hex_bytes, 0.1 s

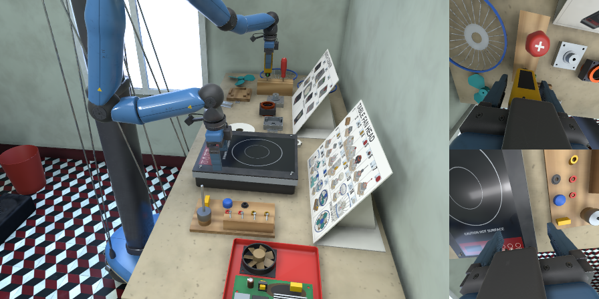R -29 612 929, 9 99 9, -18 10 -98, 94. L 218 579 1766, -1 100 0, -18 -1 -98, 68. Base. Camera 742, -1 53 85, 100 3 0

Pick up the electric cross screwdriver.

800800800800800800000800800800800800800A36800800800
